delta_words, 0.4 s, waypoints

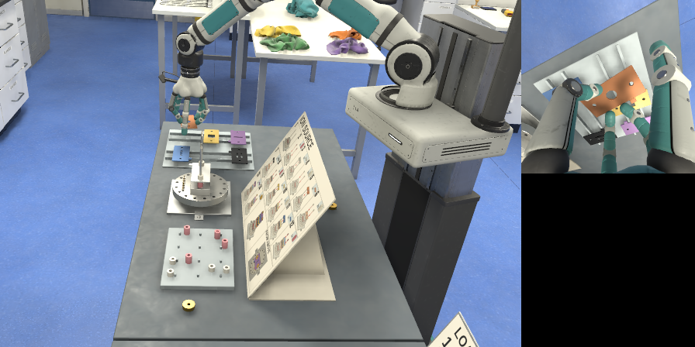R -174 703 1537, 0 100 1, 96 0 26, 40, tips 0 -28 147, 92 -30 144, 15 25 147, -13 24 146, -91 -29 145. Base. Camera 793, 4 50 87, 100 -8 0

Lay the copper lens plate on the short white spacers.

R right 9 up 52 near 46 ccw 34 close 15t500517492i498500500m493487494r506487493l500500500 B501500500
